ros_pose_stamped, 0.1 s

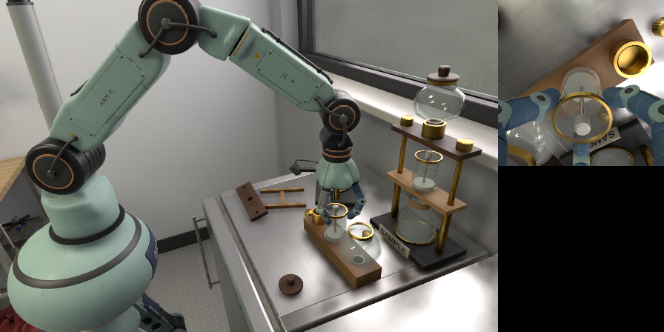R 533 -190 109, 0 0 -100, 90 44 0, 46, tips 0 -30 146, 27 16 146, -27 16 146. Base. Camera 197 -715 589, 23 85 -48, 94 -32 -11
pose: {position: {x: 0.5334, y: -0.1902, z: 0.1095}, orientation: {x: -0.530, y: -0.848, z: 0.001, w: 0.000}}
gripper: {position: 0.0463}
thumb: {thumb_x: 0.0000, thumb_y: -0.0300, thumb_z: 0.1461}
index: {index_x: 0.0274, index_y: 0.0157, index_z: 0.1460}
middle: {middle_x: -0.0274, middle_y: 0.0162, middle_z: 0.1461}
base: {forward: 0.0000, left: 0.0000, turn_left: 0.000}

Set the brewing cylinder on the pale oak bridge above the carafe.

pose: {position: {x: 0.5336, y: -0.1902, z: 0.1279}, orientation: {x: -0.530, y: -0.848, z: 0.000, w: 0.000}}
gripper: {position: 0.0314}
thumb: {thumb_x: 0.0000, thumb_y: -0.0138, thumb_z: 0.1400}
index: {index_x: 0.0072, index_y: 0.0042, index_z: 0.1373}
middle: {middle_x: -0.0068, middle_y: 0.0039, middle_z: 0.1370}
base: {forward: -0.0001, left: 0.0001, turn_left: 0.000}
